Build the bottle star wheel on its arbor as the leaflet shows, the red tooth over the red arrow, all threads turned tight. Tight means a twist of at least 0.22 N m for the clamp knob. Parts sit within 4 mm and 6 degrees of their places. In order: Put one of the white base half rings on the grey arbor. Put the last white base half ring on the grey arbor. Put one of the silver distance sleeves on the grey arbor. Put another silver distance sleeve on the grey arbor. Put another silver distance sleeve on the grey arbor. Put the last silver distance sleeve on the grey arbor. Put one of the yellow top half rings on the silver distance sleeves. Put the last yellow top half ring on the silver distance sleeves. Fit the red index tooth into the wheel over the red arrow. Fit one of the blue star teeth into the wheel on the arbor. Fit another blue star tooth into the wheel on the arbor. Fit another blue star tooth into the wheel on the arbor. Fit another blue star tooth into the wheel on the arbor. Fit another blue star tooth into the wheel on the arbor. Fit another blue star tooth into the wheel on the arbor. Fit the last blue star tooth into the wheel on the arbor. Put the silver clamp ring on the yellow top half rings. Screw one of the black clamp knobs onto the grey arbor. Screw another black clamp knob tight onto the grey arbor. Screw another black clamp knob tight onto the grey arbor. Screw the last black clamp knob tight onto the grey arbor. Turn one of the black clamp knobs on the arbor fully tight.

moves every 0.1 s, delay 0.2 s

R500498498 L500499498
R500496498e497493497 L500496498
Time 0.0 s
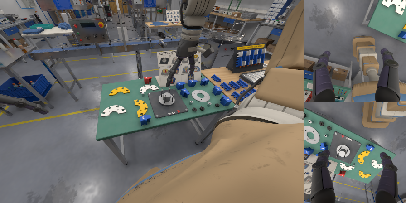C548 R528565342500600500422500438126t500426646i500574647e577489316 L399565283500600500578500562126t500575646i500426647e410493227 E462547

R500489498e495482492 L500489498e503489500
R500482498e494473490 L500483498e504481499
R500481498e494473491 L500483497e504480500
R500487498e494481493 L500488498e503486500
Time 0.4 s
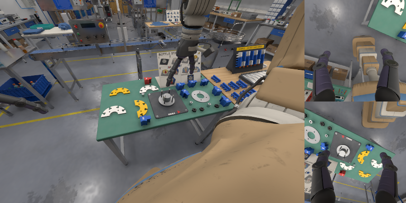C548 R528565342500600500422500438126t500426646i500574647e577488314 L399565283500600500578500562126t500575646i500426647e410493227 E462547

Re495490495 Le503493500
hold
hold
hold
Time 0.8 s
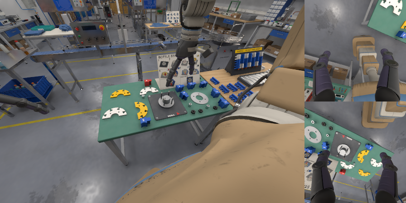C548 R528565342500600500422500438126t500426646i500574647e575484311 L399565283500600500578500562126t500575646i500426647e412491226 E462547

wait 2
R502498500501501500500
R507498502501503501500
R514499505501506503500
R520499507502509505500e519507496
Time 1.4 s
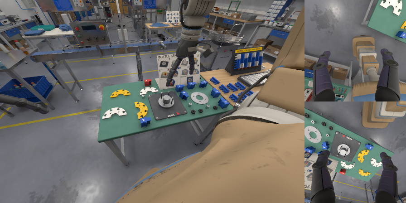C548 R529565343500600500421500438126t500426646i500574647e577484311 L399565283500600500578500562126t500575646i500426647e412491226 E462547

R525501509502511506500e523508493
R528504509501513506500e528512493
R530508507500514507500e531518495
R531514505500514508500e535524495
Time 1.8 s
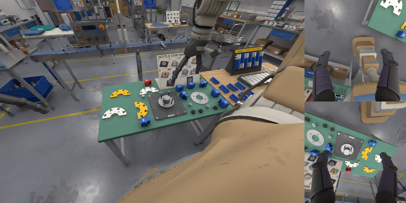C548 R536565346493600502415495448126t500426646i500574647e585487308 L399565283500600500578500562126t500575646i500426647e412491226 E462547

R530521502498514509500e536530495
R525528498496513510500e534536498
R516535495495511510500e530541501
R506540491494509510500e525546506
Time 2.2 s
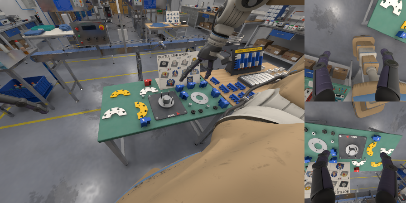C548 R549572350481598503407483467126t500426646i500574647e600498306 L399565283500600500578500562126t500575646i500426647e412491226 E462547

R495543487492505509500e518549511
R484544483492501508500e510550516
R474543480492497506500e503549521
R466539478493494505500e493547526
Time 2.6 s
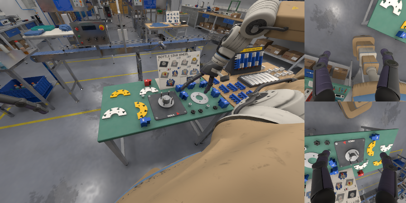C548 R551589347466594496408465482126t500426646i500574647e611517308 L399565283500600500578500562126t500575646i500426647e411491226 E462547

R462534477494490503500e485541530
R461528477497487501500
R463524477499485498500e472528532
R466519479502484496500e467522533
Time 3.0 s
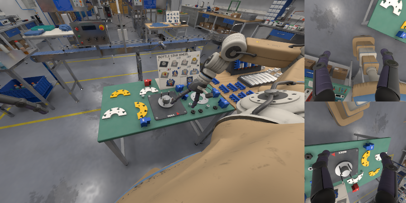C548 R537607338459590482413456478126t500426646i500574647e609537318 L399565283500600500578500562126t500575646i500426647e411491226 E462547

R473514484504483495500e466508529
R480511489507483493500e465494527
R488507494509485492500e466488524
R494504499510486491500e468486518 L500499497
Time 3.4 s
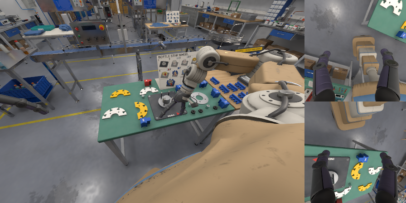C548 R524617329469592475419461457126t500426646i500574647e596546331 L399565283500600500578500562126t500575646i500426647e411491226 E462547

R498502503510487491500e470483515
R501500508511489491500e473482512
R503497510511491491500e476481510
R505497510509493493500e479483505
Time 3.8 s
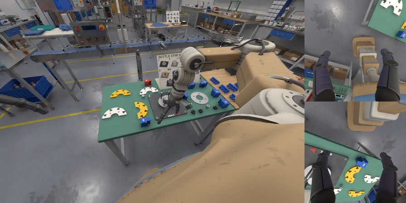C548 R521619329486598483427478436126t500426646i500574647e582539339 L399565283500600500578500562126t500575646i500426647e412490226 E462547

R505496509508494494500e483486503
R504496506506496495500e488491503
R502496503504498497500e492493502
R501498501
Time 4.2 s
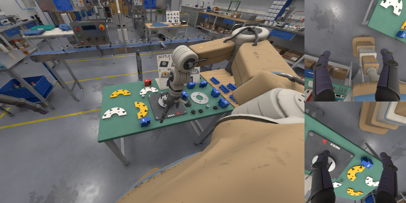C548 R523619335497600496433496426126t500426646i500574647e574532341 L399565283500600500578500562126t500575646i500426647e412490226 E462547

hold
hold
hold
hold
R500498498
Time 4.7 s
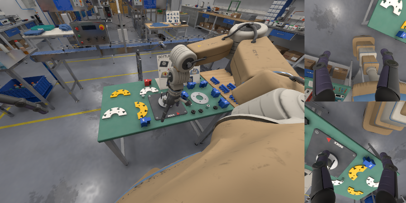C548 R524618336500600500435500424126t500426646i500574647e572530341 L399565283500600500578500562126t500575646i500426647e412490226 E462547

R500497497
hold
hold
R499498498
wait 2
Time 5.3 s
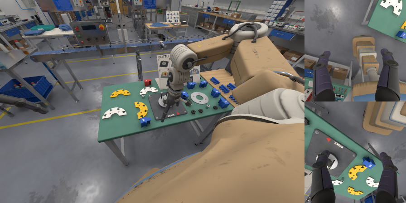C548 R524618336500600500435500424126t500426646i500574647e572530341 L399565283500600500578500562126t500575646i500426647e412490226 E462547

Lt500505498i500495498
Lt500514492i500486493
Lt500522485i500477486
Lt500522482i500477484
Lt500515487i500484488
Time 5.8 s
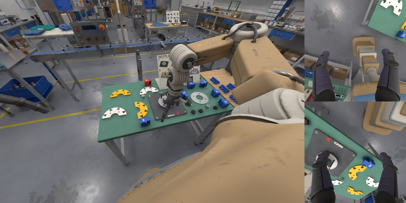C548 R523618336500600500435500424126t500426646i500574647e572530341 L399565283500600500578500562126t500580644i500421645e412490226 E462547

Lt500506494
Li500496497
hold
L499500496500498500500t500495504i500505503
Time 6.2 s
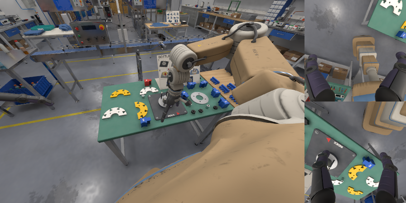C548 R523618336500600500435500424126t500426646i500574647e572530341 L399565283500600500578500562126t500602626i500399630e412490226 E462547

L494506488501489501500
L488513479502479501500t500495504
L480521468502468501500t500498502i500502501
L475526460502459502500t500493505i500511507
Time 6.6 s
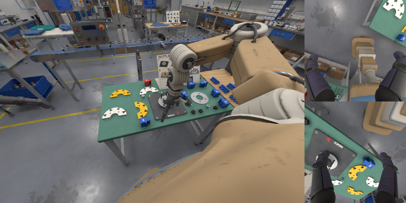C548 R523618336500600500435500424126t500426646i500574647e572530341 L397567280499600500571500571126t500597630i500403632e409491224 E462547

L474528459501456503500t500497503i500503502
L475528459500455503500t500490506i500517509
L475529459500454504500t500501499i500498498e475517476
L475528459499455504500e479516478
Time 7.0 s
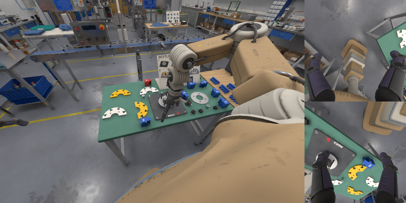C548 R523618336500600500435500424126t500426646i500574647e573530342 L387579265495600501518500598126t500592634i500409636e393496211 E462547

L475528459499456503500e481518481
L474528459498455503500t500502499
L474529459498455503500
L474528461498456503500
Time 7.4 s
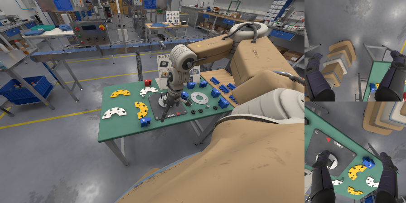C548 R523618336500600500435500424126t500426646i500574647e572530342 L376592247491600495452500588126t500593633i500408635e383504200 E462547

L474528460497456503500
L474528459496455502500
L474528459496455501500
L473528460497455501500e492522487
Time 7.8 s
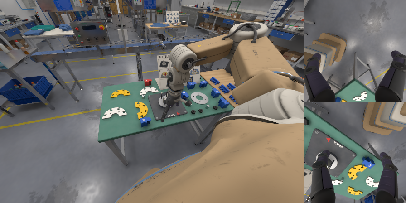C548 R523618336500600500435500424126t500426646i500574647e573530342 L365605230494599486408500539126t500594633i500407634e376514191 E462547

L474528461497457501500e494520489
L475526462497459500500e495520491
L480521468497466500500
L486514477498476501500
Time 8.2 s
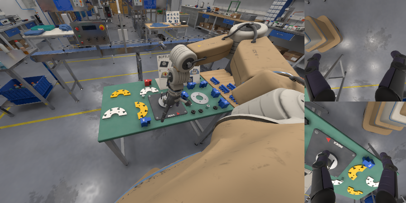C548 R524618336500600500435500424126t500426646i500574647e573530342 L354617212506598481404501473126t500594633i500407634e373524184 E462547

L494506489499488501500
L499501497
hold
hold
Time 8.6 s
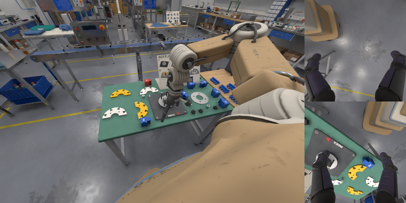C548 R524618336500600500435500424126t500426646i500574647e573530342 L349623204513597481416500445126t500594633i500407634e372529182 E462547

hold
L501498499
L502497499
hold
L502497499
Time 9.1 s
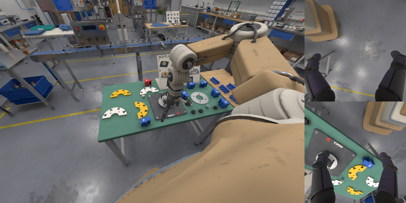C548 R524618336500600500435500424126t500426646i500574647e573530342 L348623204512597481416500446126t500594633i500407634e372529182 E462547

hold
hold
hold
B501498496
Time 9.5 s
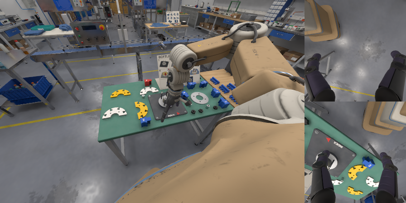C548 R524618336500600500435500424126t500426646i500574647e573530342 L349622204512597481416500446126t500594633i500407634e372529181 E462547

B504492488
B508486478
B511480468
B513474458
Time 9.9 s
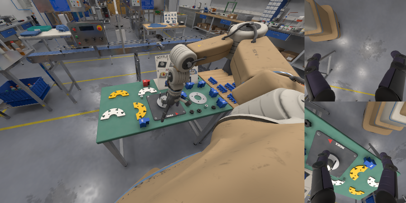C548 R524618336500600500435500424126t500426646i500574647e572530343 L349623205512597481416500446126t500594633i500407634e372529181 E462547

B516468450
B518463442
R502499500 B520458435
B522454428
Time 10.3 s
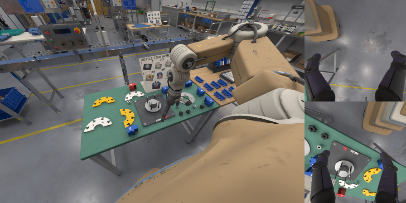C548 R524618336500600500435500424126t500426646i500574647e570530342 L349623205512597481416500446126t500594633i500407634e372529178 E462547

B523451425
B524449421
B524449421
B524448419
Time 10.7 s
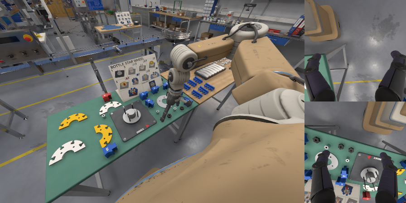C548 R524618336500600500435500424126t500426646i500574647e569530341 L349623204512597481416500446126t500594633i500407634e373529175 E462547

B523449421
B523450422
B523452425
B521455430
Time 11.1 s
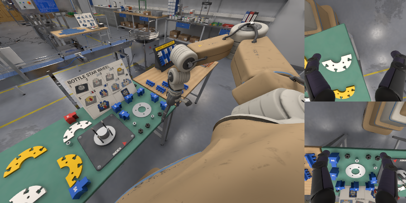C548 R524618336500600500435500424126t500426646i500574647e569530341 L349623204512597481416500446126t500594633i500407634e372529174 E462547

B519459437
B517464444
B515470452
B513475460
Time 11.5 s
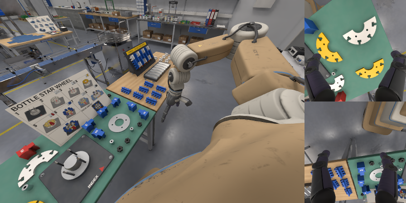C548 R524618335500600500435500424126t500426646i500574647e570530340 L349622204512597481416499446126t500594633i500407634e372529176 E462547

B510481469
B506488480
B503494491
hold
